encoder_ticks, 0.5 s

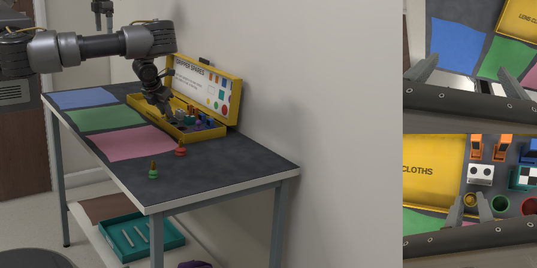R joints 96 19 -109 102 -59 -25 153, 601 -92 851, 47 15 -87, 29 -96 0, 25. L joints 139 30 -134 91 -74 40 140, 541 330 1093, 0 0 -100, 0 -100 0, 110. Torso joints 662. Base. Camera -215 -1605 1436, 50 78 -36, 85 -53 2
3143,2263,808,3213,1375,1768,3791,25,3626,2388,521,3085,1202,2507,3646,110,662,0,0,2048

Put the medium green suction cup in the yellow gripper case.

3200,2284,827,3259,1333,1804,3826,25,3627,2386,521,3084,1200,2509,3645,110,661,0,0,2048
